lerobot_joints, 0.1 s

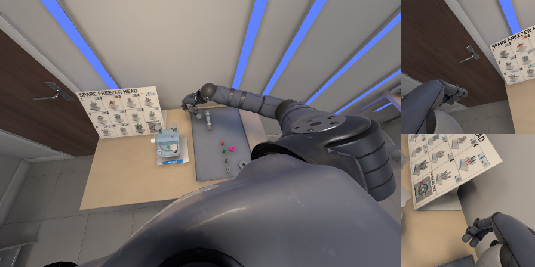R joints 31 46 -51 100 41 -53 20, 537 -203 180, -1 0 -100, 91 42 -1, 46, tips 15 16 125, 24 77 126, 6 77 125, -10 40 66, -21 39 60. L joints 15 70 29 118 75 -103 18, 414 449 536, 0 0 -100, -100 0 0, 96, tips 15 12 123, 21 -106 124, 4 -106 125, -13 -107 122, -28 -104 102. Torso joints 900. Base. Head -29 62. Camera 106 -30 791, 41 -22 -89, -48 -88 0
{"right_j1.pos": 31.3, "right_j2.pos": 45.8, "right_j3.pos": -50.6, "right_j4.pos": 99.9, "right_j5.pos": 40.6, "right_j6.pos": -52.6, "right_j7.pos": 19.9, "right_grip.pos": 47, "right_thumb_x.pos": 14.8, "right_thumb_y.pos": 16.4, "right_thumb_z.pos": 124.5, "right_index_x.pos": 23.7, "right_index_y.pos": 77.0, "right_index_z.pos": 125.6, "right_middle_x.pos": 6.2, "right_middle_y.pos": 77.0, "right_middle_z.pos": 125.5, "right_ring_x.pos": -10.0, "right_ring_y.pos": 40.3, "right_ring_z.pos": 66.2, "right_little_x.pos": -21.1, "right_little_y.pos": 39.3, "right_little_z.pos": 59.6, "left_j1.pos": 14.7, "left_j2.pos": 69.6, "left_j3.pos": 28.7, "left_j4.pos": 118.3, "left_j5.pos": 75.5, "left_j6.pos": -103.1, "left_j7.pos": 17.8, "left_grip.pos": 100, "left_thumb_x.pos": 15.0, "left_thumb_y.pos": 12.0, "left_thumb_z.pos": 123.1, "left_index_x.pos": 21.1, "left_index_y.pos": -105.6, "left_index_z.pos": 124.2, "left_middle_x.pos": 4.0, "left_middle_y.pos": -106.2, "left_middle_z.pos": 125.3, "left_ring_x.pos": -12.6, "left_ring_y.pos": -106.9, "left_ring_z.pos": 121.5, "left_little_x.pos": -28.2, "left_little_y.pos": -104.4, "left_little_z.pos": 102.2, "t1.pos": 899.7, "forward.pos": 0.0, "left.pos": 0.0, "turn_left.pos": 0.0, "pan.pos": -28.8, "tilt.pos": 62.4}

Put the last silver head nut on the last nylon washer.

{"right_j1.pos": 32.8, "right_j2.pos": 47.4, "right_j3.pos": -53.1, "right_j4.pos": 89.4, "right_j5.pos": 53.4, "right_j6.pos": -42.6, "right_j7.pos": 2.5, "right_grip.pos": 48, "right_thumb_x.pos": 14.9, "right_thumb_y.pos": 16.2, "right_thumb_z.pos": 124.5, "right_index_x.pos": 23.7, "right_index_y.pos": 76.8, "right_index_z.pos": 125.6, "right_middle_x.pos": 6.2, "right_middle_y.pos": 77.1, "right_middle_z.pos": 125.4, "right_ring_x.pos": -10.0, "right_ring_y.pos": 39.7, "right_ring_z.pos": 65.9, "right_little_x.pos": -21.6, "right_little_y.pos": 39.2, "right_little_z.pos": 59.2, "left_j1.pos": 14.7, "left_j2.pos": 69.6, "left_j3.pos": 28.6, "left_j4.pos": 118.3, "left_j5.pos": 75.5, "left_j6.pos": -103.0, "left_j7.pos": 17.8, "left_grip.pos": 100, "left_thumb_x.pos": 15.0, "left_thumb_y.pos": 12.0, "left_thumb_z.pos": 123.1, "left_index_x.pos": 21.1, "left_index_y.pos": -105.6, "left_index_z.pos": 124.2, "left_middle_x.pos": 4.0, "left_middle_y.pos": -106.2, "left_middle_z.pos": 125.3, "left_ring_x.pos": -12.6, "left_ring_y.pos": -106.9, "left_ring_z.pos": 121.5, "left_little_x.pos": -28.2, "left_little_y.pos": -104.4, "left_little_z.pos": 102.2, "t1.pos": 899.6, "forward.pos": 0.0, "left.pos": -0.2, "turn_left.pos": 0.0, "pan.pos": -28.8, "tilt.pos": 62.4}
